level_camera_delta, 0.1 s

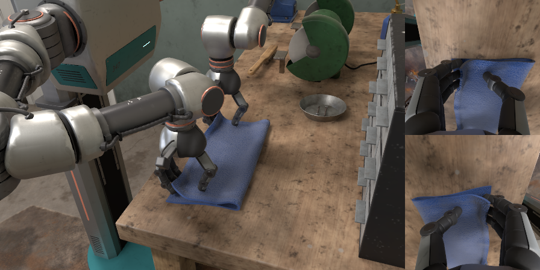R -67 520 597, 1 100 0, -95 0 32, 39, tips 0 -29 145, 23 28 147, 0 28 146, -23 27 147. L 19 520 843, 0 100 0, 95 0 -32, 39, tips 0 29 145, 23 -27 147, 0 -27 146, -23 -28 147. Camera 551, -4 56 83, 100 7 0

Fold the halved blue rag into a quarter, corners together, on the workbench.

R494498502500500500501t500500500i500500500m500500500r500500499 L493498503500500500501t500500500i500500500m500500500r500500500
